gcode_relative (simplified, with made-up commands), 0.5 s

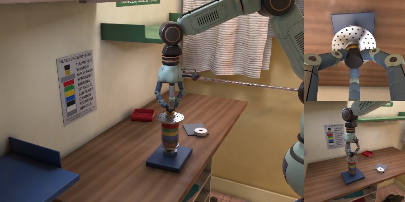R 430 262 220, -1 1 -100, 48 88 0, 25, tips 0 -21 146, 17 10 146, -18 10 145. Base. Camera 8 1182 599, 45 -83 -34, -88 -47 -1

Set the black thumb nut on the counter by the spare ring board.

G91 G1 X-0.3 Y-0.4 Z0.6 A0.2 B-0.5 C58.5 S9.8
M100 (index) 1.0 -1.3 0.1
